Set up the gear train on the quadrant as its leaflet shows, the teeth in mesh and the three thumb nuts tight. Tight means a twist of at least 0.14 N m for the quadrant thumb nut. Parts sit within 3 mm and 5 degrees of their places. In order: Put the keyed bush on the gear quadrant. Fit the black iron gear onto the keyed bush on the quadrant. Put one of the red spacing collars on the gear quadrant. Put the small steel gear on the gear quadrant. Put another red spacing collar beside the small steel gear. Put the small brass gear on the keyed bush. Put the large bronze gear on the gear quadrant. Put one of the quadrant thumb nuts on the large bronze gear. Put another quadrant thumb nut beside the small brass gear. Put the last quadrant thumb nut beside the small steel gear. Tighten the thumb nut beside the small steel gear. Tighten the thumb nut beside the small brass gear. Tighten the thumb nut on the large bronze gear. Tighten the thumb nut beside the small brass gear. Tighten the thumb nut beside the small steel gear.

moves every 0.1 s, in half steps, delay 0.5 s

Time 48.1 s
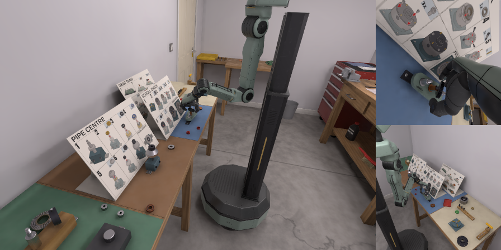C530 R511647560525590535411507546041t519515642i520598644m508552590r486548580e600615565

R504500514469518506500
R504498511472514506500
R502498510475512503500
R504500508480512502500
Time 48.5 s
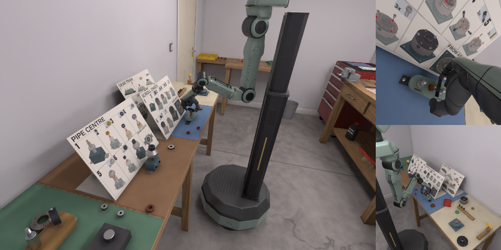C530 R512647562525597507418517554041t519515642i520598644m508552590r486548580e603615565

R502500507483510502500
R502500504487506503500
R500500503493504502500
hold
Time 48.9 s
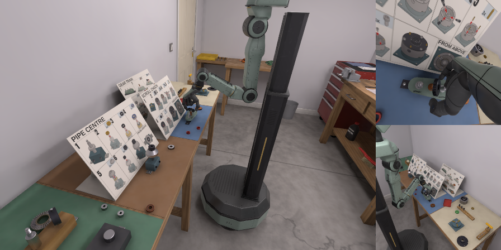C530 R512647564520596481424528559041t519515642i520598644m508552590r486548580e606615563

hold
R500500500500500500500
hold
hold
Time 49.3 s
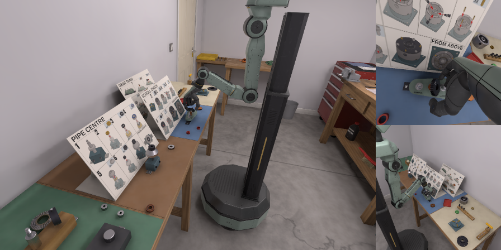C530 R513646565517593467428535560041t519515642i520598644m508552590r486548580e608615562

hold
hold
R500502500
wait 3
R500504497499502502500t501504494i501497494
R499508494499502504500t501505492i501495492
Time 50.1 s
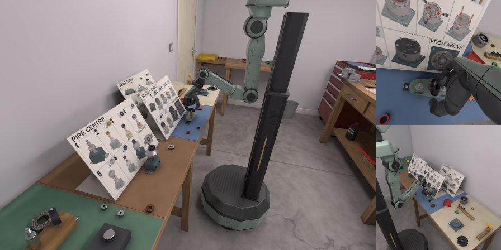C530 R513646565516592465428535560041t519515642i520598644m508552590r486548580e608615562

R498508493501502506500t501505492i501496492
R498506493499502504500t501504492i501496492
Rt501504494i501496494
R500502497t501504497i501496497
Rt501503499i501496499
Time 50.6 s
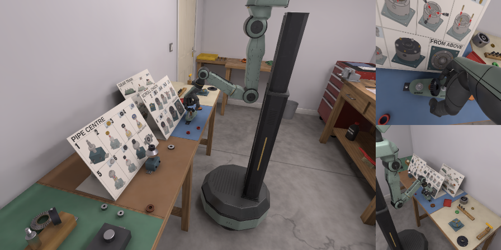C530 R513647564515592465428535560038t520517639i520595640m508552590r486548580e609615562

Rt501502500i500499500
Rt501502500
Ri500501500
Rt500505500
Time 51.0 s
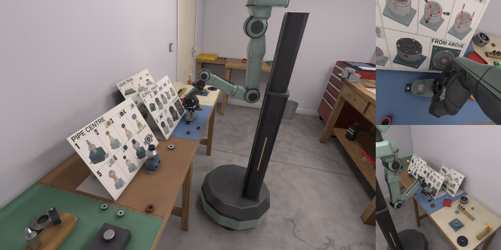C530 R512648563513593464428533561030t521522630i522590631m508552590r486548580e611614562

hold
hold
Rt500502500
Rt500499500i500499500
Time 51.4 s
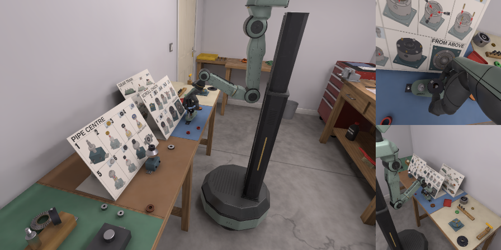C530 R512648563513593464428533561026t522525629i522588630m508552590r486548580e611614562

Rt499491502i499502502
R500498500t495488508i498506508
R500496500t500486512i497511514
R500494500t496493509i498506510
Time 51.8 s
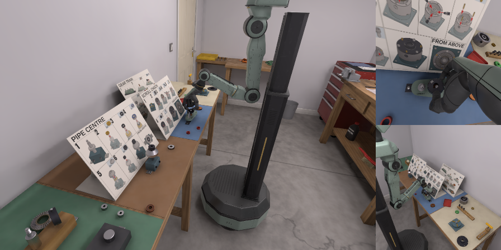C530 R512648563513593464428533561022t522530629i522589630m508552590r486548580e611614562

R500494500
R500494500t498501501
R500494500503500500500t500500501
R500494500506498499500t502499501
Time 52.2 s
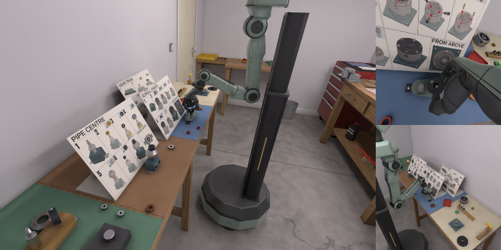C530 R512648563513593464428533561033t520521634i520594636m508552590r486548580e611614562

R498494499508496496500
R497494497513494493500t501499500
R497496495520492491500
R495494493523490491500
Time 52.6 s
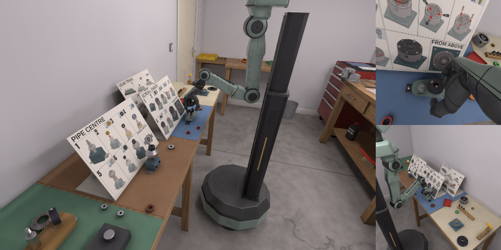C530 R512647563513593464428533561040t517516641i519598644m508552590r486548580e610615562

R495494493526488487500
R495494493529488487500
R495494493530488486500
R495494493530486486500
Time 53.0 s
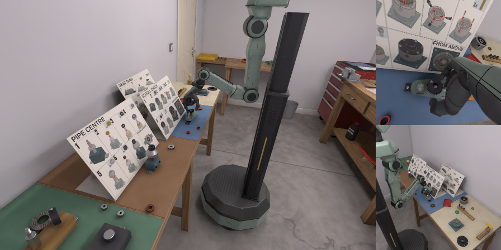C530 R512646563517595473427530561041t519515642i519598644m508552590r486548580e606615563

R495498493530486486500
R498500493530488486500
R498500493530488486500
R498500493526488487500
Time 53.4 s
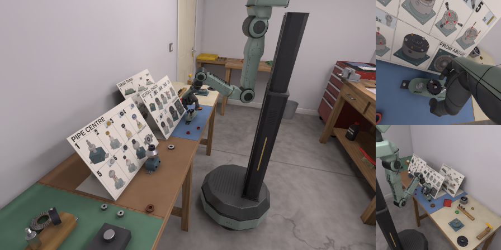C530 R511644563527596496424524561041t519515642i519598644m508552590r486548580e598615563

R497502495523490491500
R500504497520492491500
R500504497513494493500
R500504497509496495500
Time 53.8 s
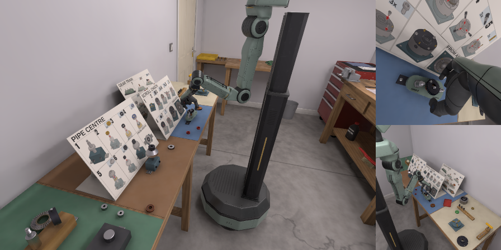C530 R511644562536591521421518558041t519515642i519598644m508552590r486548580e592615561

hold
hold
R499500502500500500500
B499500500
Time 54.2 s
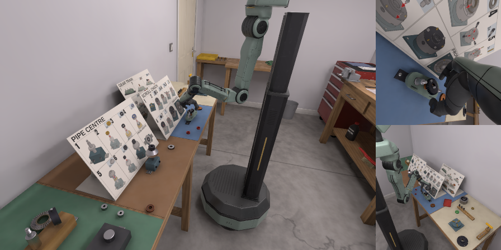C530 R511644562540583538418515555041t519515642i519598644m508552590r486548580e590615560

R493500502 B497500500
R489500504 B495500500
R486500504 B492500500
R483500505 B490500500
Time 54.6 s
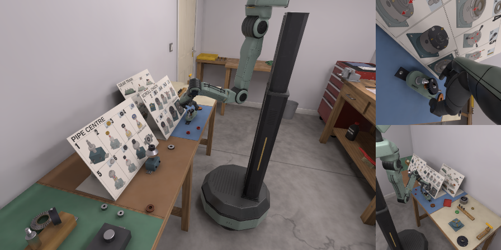C530 R511644562542581542417514554041t519515642i519598644m508552590r486548580e589615559

R479498506 B488500500
R477498509 B487500500
R474500510 B486500500
R472500508 B485500500
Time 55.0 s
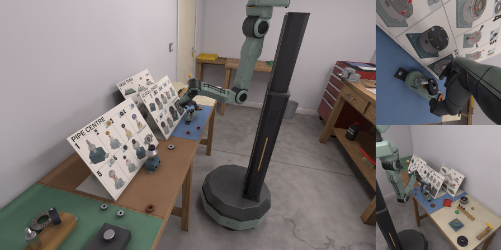C530 R511644562542581542417515554041t519515642i519598644m508552590r486548580e589615558

R474498510 B485500500
R477500509 B486500500
R477500507 B487500500
R478500508 B488500500
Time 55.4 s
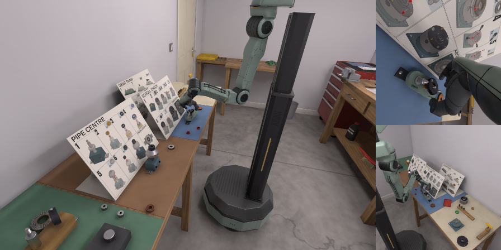C530 R511644562542580542417515555041t519515642i519598644m508552590r486548580e590614556

R481500508 B490500500
R486500504 B493500500
R490500502 B495500500
hold
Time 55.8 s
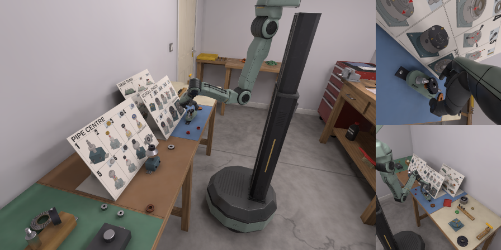C530 R511644562542581542417515554041t519515642i519598644m508552590r486548580e592614552

hold
hold
R497504500497502497500t500501500i500499500
R496508502491504495500t500506500i501494500m500500498r500500498
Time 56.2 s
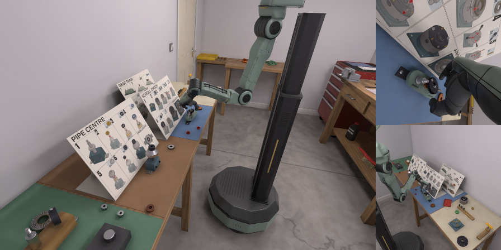C530 R511644562542581542417515554041t519515642i519598644m508552590r486548580e593613550

R495512503488506493500t500502498i500499499m500501500r501500500
R495512503488506493500t501505499i501495499m500500499r500500499
R495510503489504494500t501508499i501492499m500500496r500500497
R497508503493502496500t501511499i502488498
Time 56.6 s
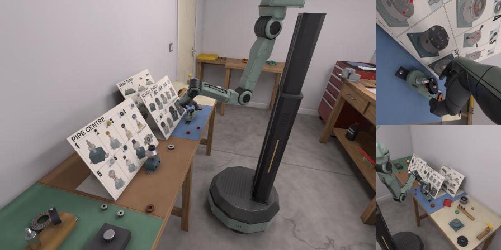C530 R511645562543581541418516555041t519515642i519598644m508552590r486548580e592613550

R499506502496502499500t501508498i501492498m500500496r500500496
R500502500498502499500t500504499i500497499m501500496r500500497
R500502500t501504499i500498499r500500497
Rt501503499m500500496r500501497
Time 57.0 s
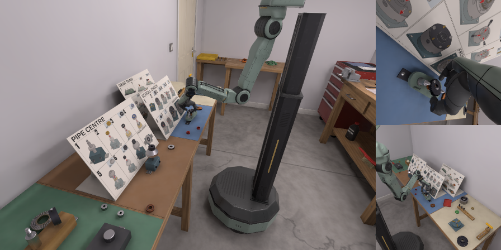C530 R510647562548581533421524556034t520520641i520593643m508553589r487548579e589612551

Rt501503499i500499499m500500496r500501497
Rt501503499r500501497
Rt501505499i500497499m500501497r500501497
R500506500t501511498i501490498
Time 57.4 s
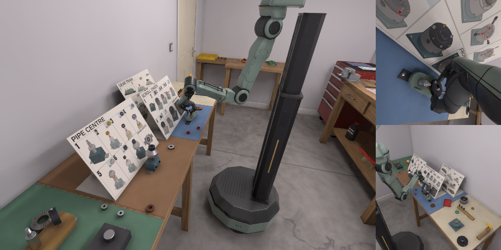C530 R510648562550581530422527557029t519523640i520589642m508553582r487548574e588612551

R503512500t502515497i502487497r500501498
R503512500t502515496i502487496m500501499r500501499
R504510501i502488496
Rm500500499r500501499
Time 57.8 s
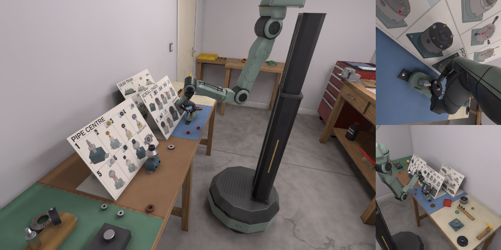C530 R510648562550581530422527557029t520523640i520589641m508553578r487550570e588612551

Rt504514497
hold
hold
hold
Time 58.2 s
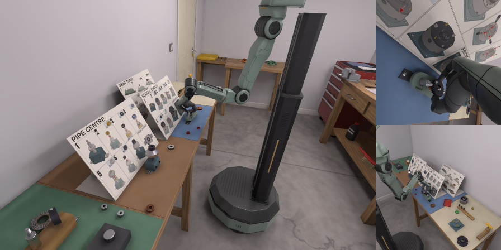C530 R511649562549582530422526557028t519524638i521588640m508554577r487551568e589612551

R500504500
R500500500499500502500
R500498500499500507500
R502498501500500516500t504514495i502488495
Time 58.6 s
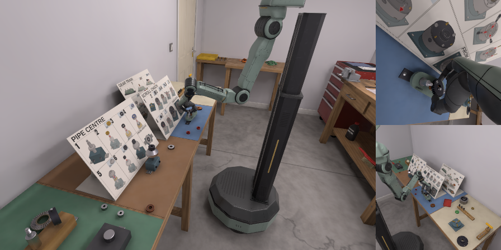C530 R511649562549582530422526557028t519524638i521588640m508554576r487552567e589612551

R504496501501500524500
R506496499500500531500
R506494499499498533500
R504494501499492530500
R504496501498484522500
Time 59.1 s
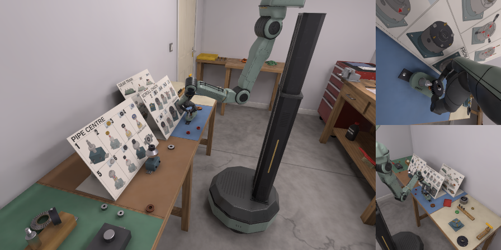C530 R511649562547583530421525557028t520524638i521587640m508554576r487552567e590612551

R506498499499476514500t500513496i502487495
R503498500499470507500
R502500501500466503500
R500500500500464500500
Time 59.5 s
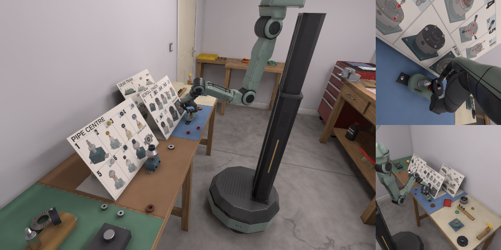C530 R511648562525592530417505555027t522525636i521588639m508554576r487552567e605615555

R501500498500466500500
R503500500500472500500
R502500501500480500500
R502500501499490502500
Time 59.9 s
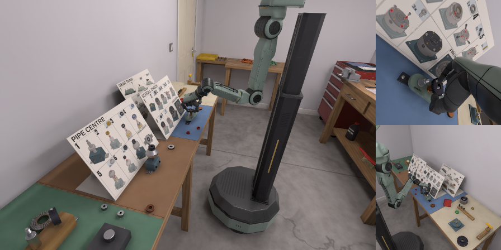C530 R511648562512594532409498541027t522525636i521588638m508554576r487552567e613615557

hold
hold
R500498500500500500500
hold
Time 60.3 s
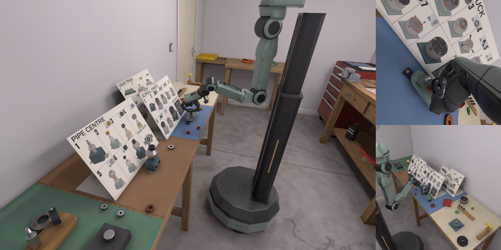C530 R511648562504594534401498516027t521525635i521589638m508554576r487552567e620615559

hold
Rt500512497
hold
R500500500500498500500
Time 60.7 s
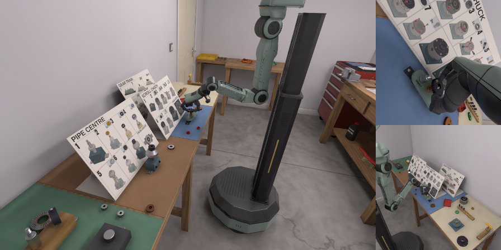C530 R511648562502594534401498512027t521525635i521589638m508554576r487552567e622615559

R503500500494490501500
R506500502492484501500
R505500504494486501500
R502500501499490502500
R500502500499494502500
R498504499
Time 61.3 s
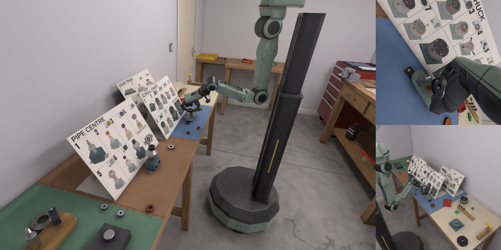C530 R511648562501595532400498508027t521525635i521589638m508554576r487552567e623615559

R500506500
R501506498
R501506498
R500506500500502500500
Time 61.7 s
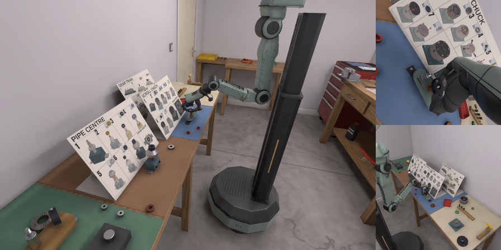C530 R511648563497595530400497500027t521525635i521589638m508554576r487552567e626615558

R500506500500510500500
R500506500500520500500
R500506500500528500500
R498506499500532500500
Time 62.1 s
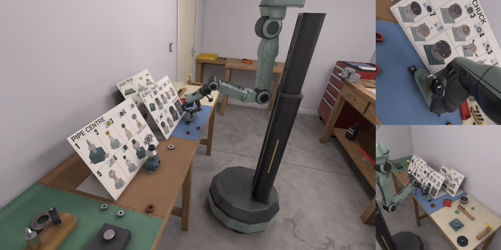C530 R511650562497595530400497500027t521525635i521589638m508554576r487552567e626615558

R498506499500536500500
R500506500501536498500
R498506499501536498500
R498506499500536500500
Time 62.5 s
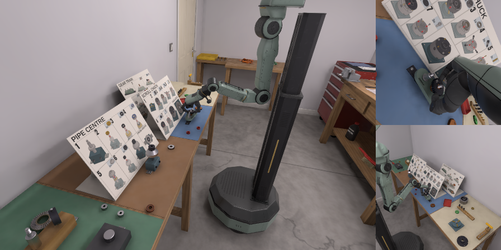C530 R511651563501596530401497514027t521525635i521589638m508554576r487552567e624615559

R500504500500534500500
R500504500501530498500
R498504499501526498500
R500504500500522500500
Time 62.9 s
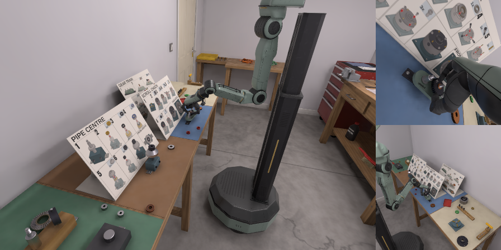C530 R512653562510595528409497541027t521525635i521589638m508554576r487552567e617615558

R500502500500512500500
hold
hold
R500498500t500510498i502488496
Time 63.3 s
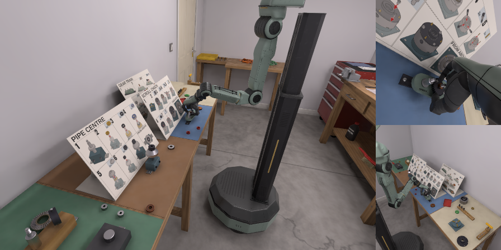C530 R512654562516595525421497561027t520525635i521589638m508554576r487552567e610615556

Rt501504500i501495499
R500496500t500500501i500500501
R500492500t500500501
R500490500t499500502i499500503
R500488500t499499502i500500503
